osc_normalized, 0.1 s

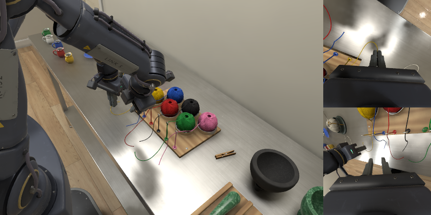R 424 -81 135, 2 50 -86, -3 -86 -50, 24. L 434 68 32, 0 0 -100, -33 94 0, 1. Camera 158 -535 609, 48 55 -68, 77 -64 3

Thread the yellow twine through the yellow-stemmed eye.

[0.010, 0.008, 0.001, 0.013, -0.007, -0.008, 0.56, 0.008, -0.017, 0.046, 0.025, 0.013, 0.247, 0.91]
